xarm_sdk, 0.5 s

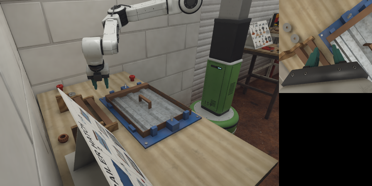R 835 -57 125, -18 -35 -92, -89 45 0, 44. Base. Camera 1095 696 493, -47 -74 -48, -83 55 -4
arm.set_servo_cartesian([835.2, -57.0, 125.2, 179.8, -23.0, -116.5])
arm.set_gripper_position(396)
base.move(0.0, 0.0, 0.0)

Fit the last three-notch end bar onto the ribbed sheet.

arm.set_servo_cartesian([871.8, -51.9, 112.1, 180.2, -36.7, -100.6])
base.move(0.2, 0.0, 0.0)
